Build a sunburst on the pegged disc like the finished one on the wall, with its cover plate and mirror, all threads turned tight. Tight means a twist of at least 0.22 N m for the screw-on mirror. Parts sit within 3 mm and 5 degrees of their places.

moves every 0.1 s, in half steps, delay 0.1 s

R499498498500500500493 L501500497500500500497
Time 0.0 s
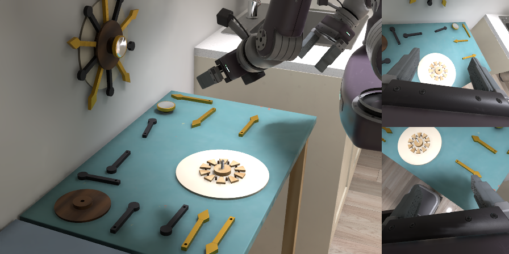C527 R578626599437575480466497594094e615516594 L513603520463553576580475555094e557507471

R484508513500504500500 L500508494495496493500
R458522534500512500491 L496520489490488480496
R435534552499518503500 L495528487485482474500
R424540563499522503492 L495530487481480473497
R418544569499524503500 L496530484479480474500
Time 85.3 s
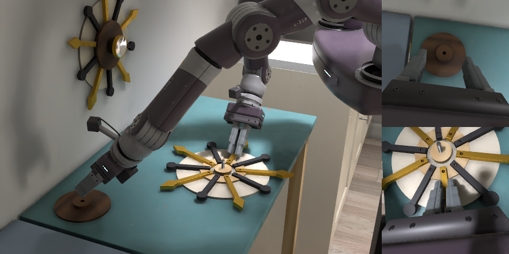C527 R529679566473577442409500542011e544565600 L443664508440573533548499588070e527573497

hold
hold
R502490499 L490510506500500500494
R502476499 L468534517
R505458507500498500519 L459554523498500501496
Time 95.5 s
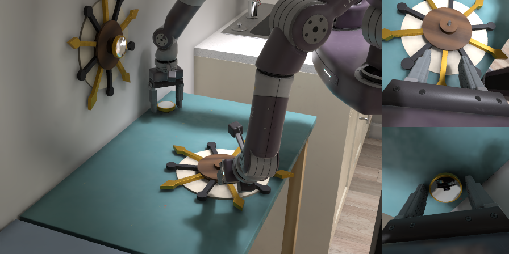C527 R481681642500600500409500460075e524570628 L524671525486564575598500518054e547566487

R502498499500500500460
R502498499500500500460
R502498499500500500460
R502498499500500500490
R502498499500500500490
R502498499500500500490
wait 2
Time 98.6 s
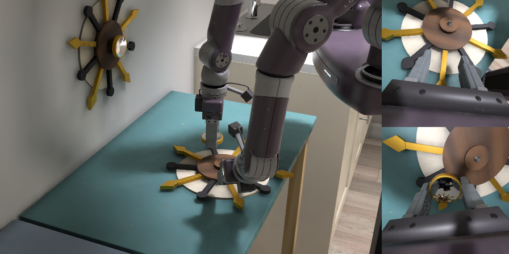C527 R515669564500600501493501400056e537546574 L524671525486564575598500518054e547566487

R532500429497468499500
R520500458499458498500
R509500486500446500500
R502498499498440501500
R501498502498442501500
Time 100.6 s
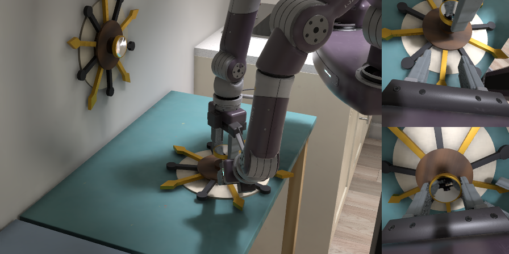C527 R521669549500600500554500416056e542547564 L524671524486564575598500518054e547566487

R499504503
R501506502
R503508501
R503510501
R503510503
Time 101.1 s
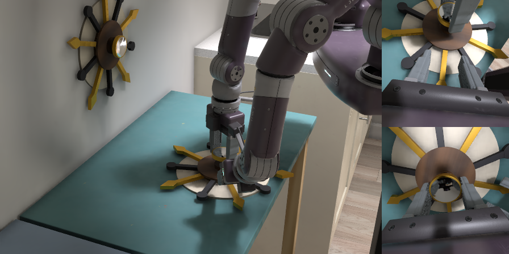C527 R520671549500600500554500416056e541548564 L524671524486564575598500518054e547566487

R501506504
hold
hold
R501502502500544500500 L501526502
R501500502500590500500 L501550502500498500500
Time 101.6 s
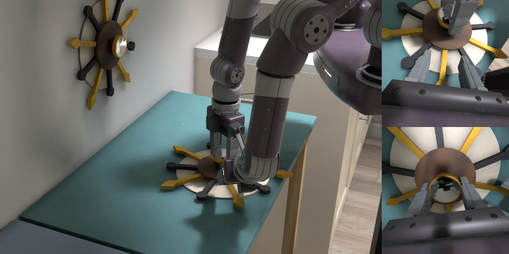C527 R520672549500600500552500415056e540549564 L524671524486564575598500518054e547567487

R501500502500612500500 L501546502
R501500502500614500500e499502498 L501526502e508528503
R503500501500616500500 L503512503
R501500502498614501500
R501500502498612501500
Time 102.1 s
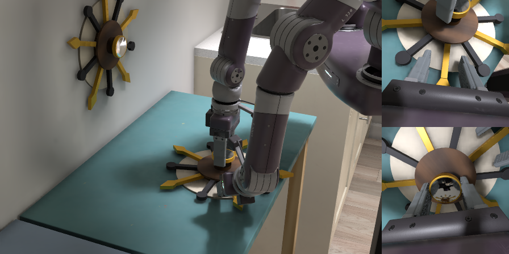C527 R520672549500600500456500410056e540550563 L523678525485563576598500519054e547575487

R501500502500612500500
R501500502498612501500
R501500502498614501500
R501500502498614501500
R501500502500614500500
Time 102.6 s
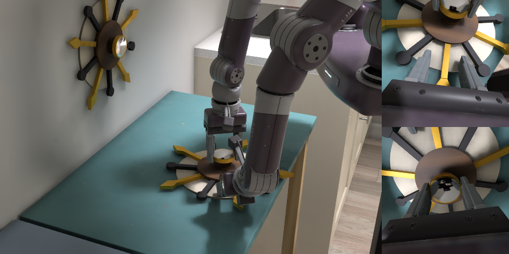C527 R520672549500600500401500490056e540550563 L523678524485563576598500519054e547575486

R501500502500614500500
R501500502500606500500
R501500502500566500500
R503500501500526500500
hold
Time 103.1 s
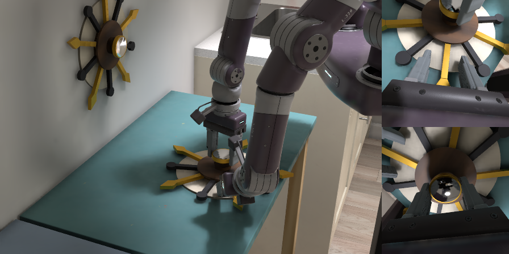C527 R520672549500600500424500565056e540550563 L523678524485563576598500519054e547575486

hold
R503500501500500500513
hold
R501500502
hold
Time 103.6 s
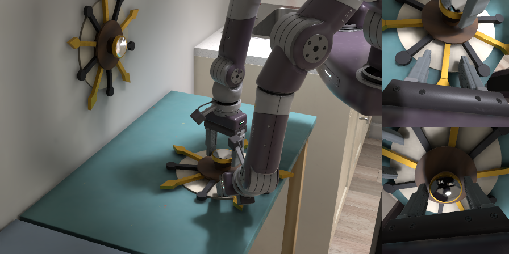C527 R520672549500600500425500566069e540550563 L523678524485563576598500519054e547575486

R498500501500492500500
R500500500500454500500
R501498502500414500500
R501498502500392500500
R500498500500390500500
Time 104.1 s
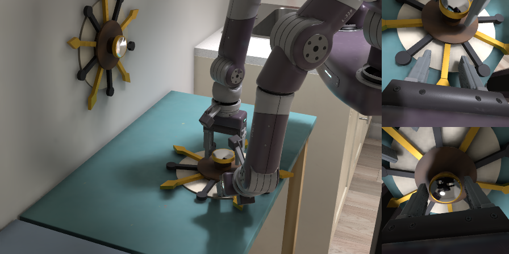C527 R520672549500600500405500530069e540550563 L523678524485563576598500519054e547575486

R500500500500390500500
R500500500500388500500
R501500502500388500500
R501498502500390500500
R501498502500388500500
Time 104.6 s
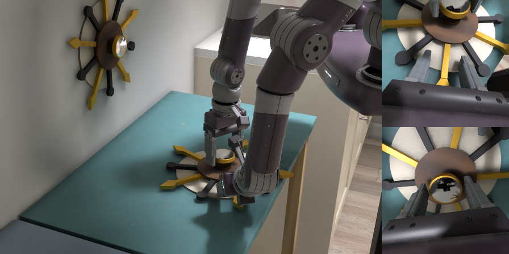C527 R520672549500600500424500436069e540550563 L523678524485563576598500519054e547575486

R501498502500388500500
R500500500500390500500
R500500500500388500500
R501500502500388500500
R501498502501388502500
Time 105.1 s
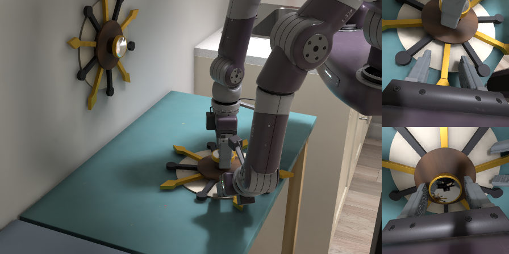C527 R520672549500600499514499401069e540550564 L523678524485563576598500519054e547575486

R501498502501388502500
R500500500502390499500
R500500500502390499500
R500500500500388500500
R501498502500388500500
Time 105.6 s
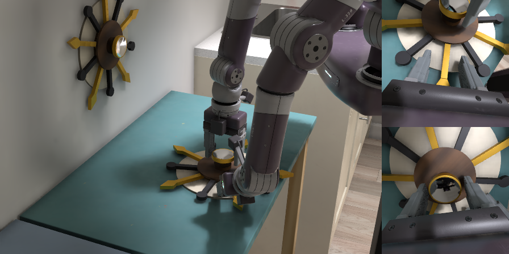C527 R520672549500600500595500468069e541550564 L523678524485563576598500519054e547575486

R501498502500390500500
R501500502500388500500
R501500502500390500500
R500500500500390500500
R500498500501390502500
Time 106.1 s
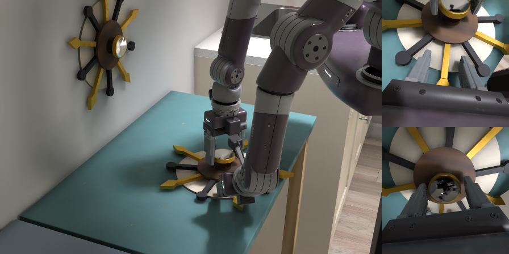C527 R520672549501600500583500555069e541550564 L523678525485563576598500519054e547575486

R500500500499388503500
R501500502500388500500
R499500503500390500500
R498498501500396500500
R501498502500432500500
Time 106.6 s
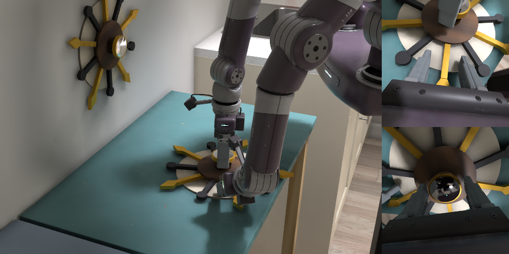C527 R520672549500600500489500599069e541550564 L523678525485563576598500519054e547575486

R501498502500474500500
hold
R500500500
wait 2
R500500500
hold
R500500500
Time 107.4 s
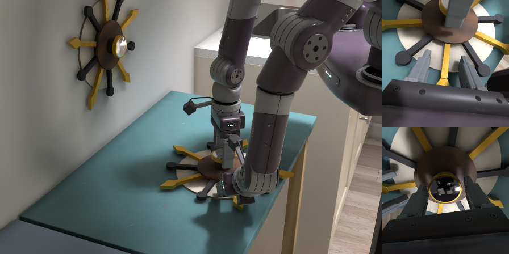C527 R520673549500600500478500598069e541550564 L523678524485563576598500519054e547575486

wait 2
R500500500500500500460
R500500500500500500460
R501498502500500500460
R498498501500500500490
R498498501500524500490
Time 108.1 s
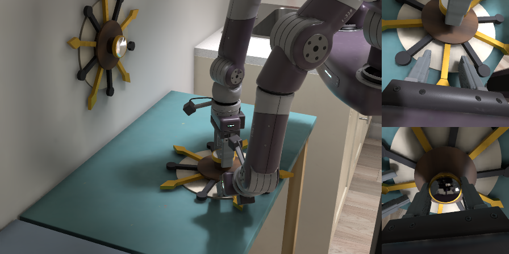C527 R520673549500600500478500598056e541550563 L523678524485563576598500519054e547575486

R498498501500568500490
R498498501500598500500
R498500501500610500500
R498498501500612500500
R501498502500612500500
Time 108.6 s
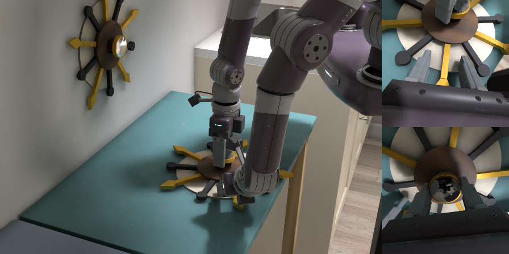C527 R520673549500600500547500588056e541550564 L524678524485563576598500519054e547575486

R501498502500612500500
R501498502500610500500
R501498502500612500500
R501498502500612500500
R501498502500612500500
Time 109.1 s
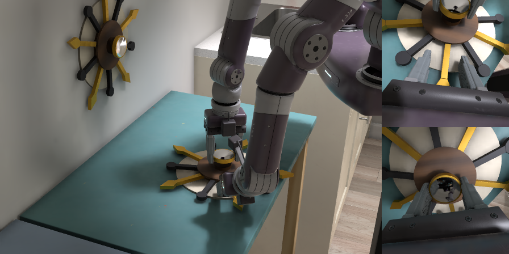C527 R520673549500600500600500507056e541550563 L523678524485563576598500519054e547575486

R501500502500612500500e497496497
R501500502498610501500
R501500502498612501500
R501498502500612500500
R501498502499610498500
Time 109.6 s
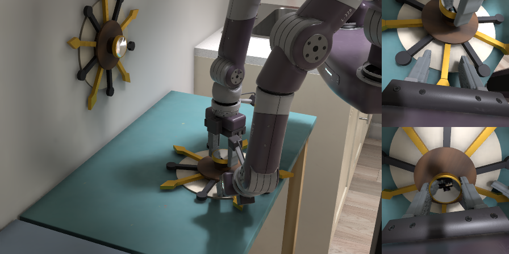C527 R520673549500600500559500419056e540550563 L523678524485563576598500519054e547575486

R501498502499612498500
R501498502500612500500
R501498502498612501500
R501498502498610501500
R500498500498610501500
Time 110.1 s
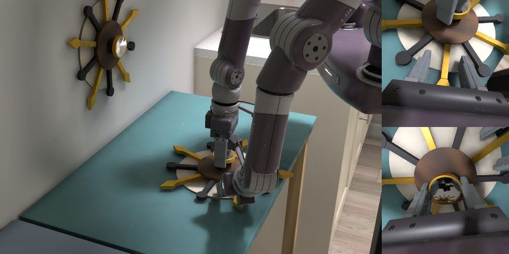C527 R520673549500600500454500411056e540550563 L523678524485563576598500519054e547575486

R500498500498610501500
R500500500498612501500
R500500500498612501500
R500498500498612501500
R500498500498612501500
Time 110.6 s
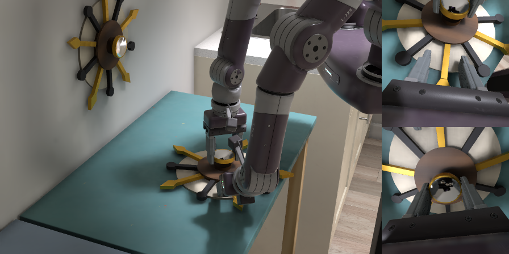C527 R520673549500600500402500482056e540550563 L523678525485563576598500519054e547575486

R500498500498612501500
R500498500500612500500
R500498500500586500500
R500498500500544500500
R500498500500514500500
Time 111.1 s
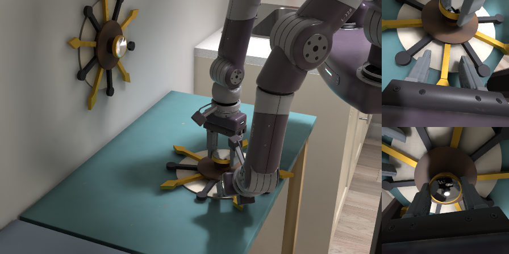C527 R520673549500600500423500564056e540550563 L523678525485563576598500519054e547575486

hold
hold
R500498500500500500513
hold
R501500502
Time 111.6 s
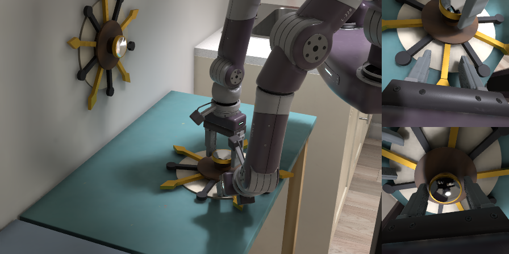C527 R520673549500600500425500566069e540550563 L523678525485563576598500519054e547575486

hold
R501500502500476500500
R501500502500432500500
R501500502500400500500
R501500502500390500500
R500498500500388500500
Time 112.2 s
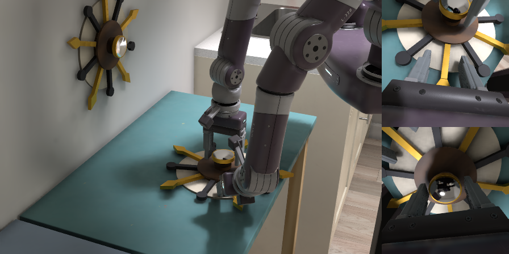C527 R520673549500600500405500531069e540550563 L523678524485563576598500519054e547575486

R500498500500390500500
R500498500500390500500
R501500502500388500500
R501500502500388500500
R501500502500388500500
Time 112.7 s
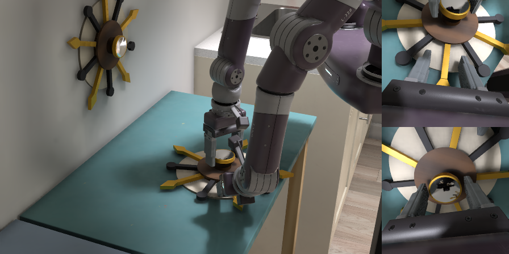C527 R520673549500600500423500436069e540550563 L523678524485563576598500519054e547575486

R500500500500390500500
R500500500500388500500
R501498502500388500500
R501498502500388500500
R501500502500388500500
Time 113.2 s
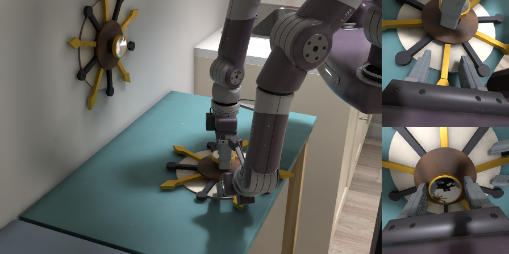C527 R520673549500600500513500401069e540550563 L523678524485563576598500519054e547575486

R500500500500390500500
R500500500501388502500
R500498500501390502500
R501498502500388500500
R499500503500390500500
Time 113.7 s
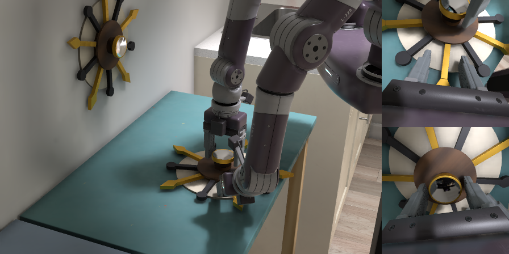C527 R520673549500600500591500459069e540550563 L523678524485563576598500519054e547575486

R498500501500388500500
R500500500501388502500
R500498500501388502500
R501500502500390500500
R501500502500390500500
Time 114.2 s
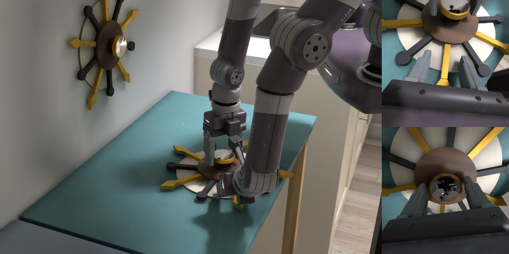C527 R520673549500600500583500555069e540550563 L523678524485563576598500519054e547575486

R501500502500390500500
R500498500501388502500
R500498500501390502500
R500500500500412500500
R501500502500454500500
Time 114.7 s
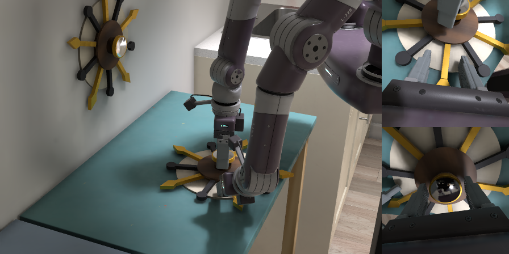C527 R520673549500600500499500600069e541550563 L523678524485563576598500519054e547575486

hold
hold
hold
R500500500500502500460
R500500500500500500460
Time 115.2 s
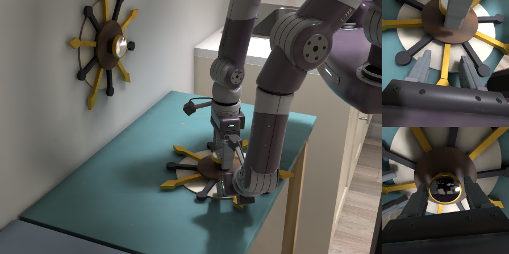C527 R520673549500600500479500598069e541550564 L523678525485563576598500519054e547575486

R501498502500500500460
R501498502500500500490
R501498502500524500490
R501500502499566498490
R501500502499600498500
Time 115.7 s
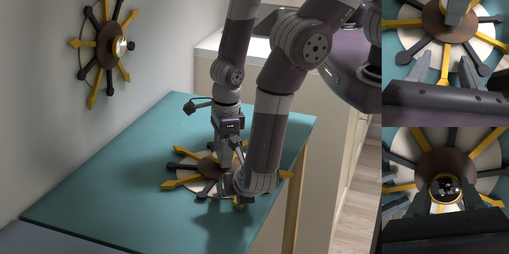C527 R520673549500600500484500599056e541550563 L523678524485563576598500519054e547575486

R501500502500610500500
R500500500500612500500
R500500500500612500500
R500498500500612500500
R500500500498612501500
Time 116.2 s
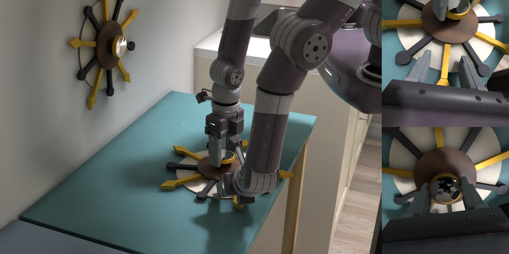C527 R520673549500600500571500570056e540551563 L523678525485563576598500519054e547575486

R500500500498612501500
R500500500500612500500
R500500500500612500500
R500500500498610501500
R500500500498610501500
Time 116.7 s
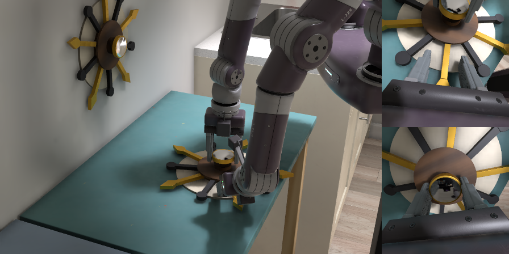C527 R520673549500600500597500476056e541551563 L523678525485563576598500519054e547575486

R500500500500612500500
R500500500500612500500
R500500500500612500500
R500500500498610501500
R500500500498612501500
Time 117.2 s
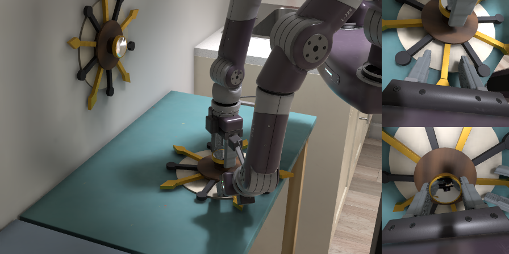C527 R520673549500600500532500405056e541551563 L523678525485563576598500519054e547575486

R498500501500612500500
R498500501497612499500
R498500501498612501500
R498500501498610501500
R498500501498610501500
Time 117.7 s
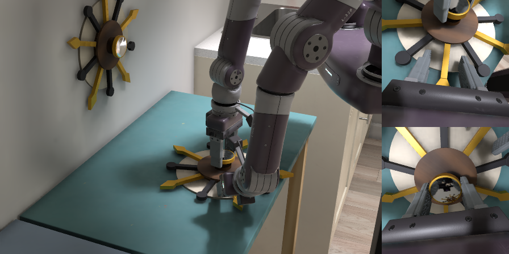C527 R520673549500600500437500423056e541551564 L523678524485563576598500519054e547575486

R501500502500612500500
R501500502500612500500
R501500502500612500500
R501500502500610500500
R501500502500610500500
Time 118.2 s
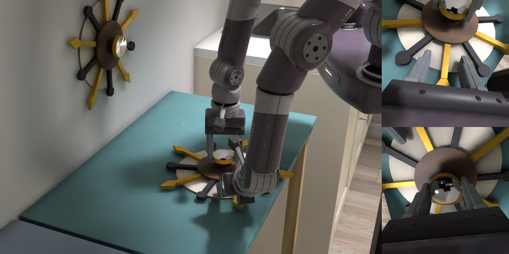C527 R520673549500600500401500513056e540551564 L523678524485563576598500519054e547575486

R501500502500586500500
R501498502500544500500
hold
R501498502500502500500
hold
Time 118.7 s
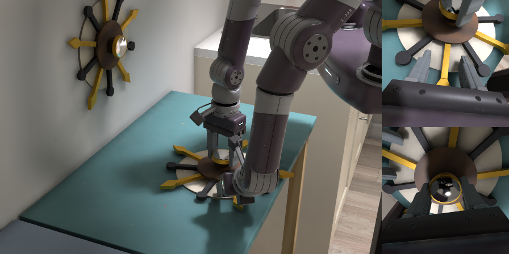C527 R520673549500600500425500566056e540551564 L523678524485563576598500519054e547575486

hold
R501498502500500500513
hold
hold
R500500500
R500500500500476500500
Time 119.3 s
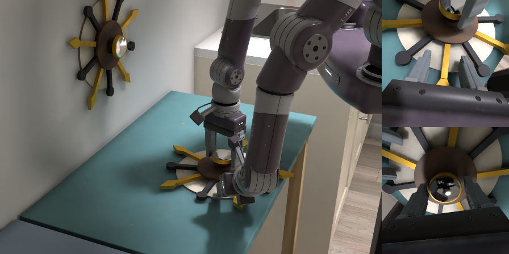C527 R520673549500600500425500566069e540551564 L523678525485563576598500519054e547575486

R500500500500432500500
R501500502500400500500
R501500502500390500500
R500498500500390500500
R500498500500388500500
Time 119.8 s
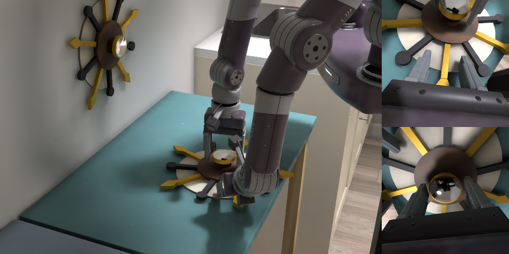C527 R520673549500600500401500511069e541551564 L523678524485563576598500519054e547575486

R500500500500388500500
R501500502500388500500
R501500502500388500500
R501500502500390500500
R500500500500390500500
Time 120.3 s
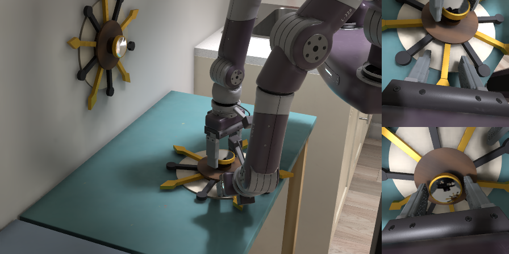C527 R520673549500600500438500422069e541551563 L523678524485563576598500519054e547575486

R500498500500390500500
R500498500500390500500
R501500502500388500500
R499500503500388500500
R499500503500388500500
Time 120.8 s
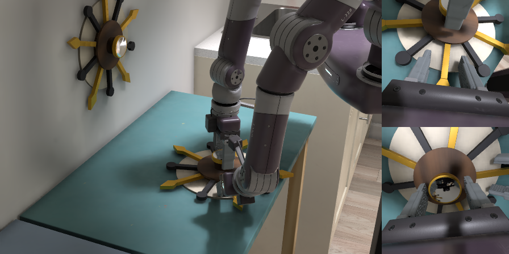C527 R520673549500600500532500405069e541551564 L523678524485563576598500519054e547575486

R500498500500388500500
R500498500501390502500
R500498500501390502500
R501500502500388500500
R501500502500390500500
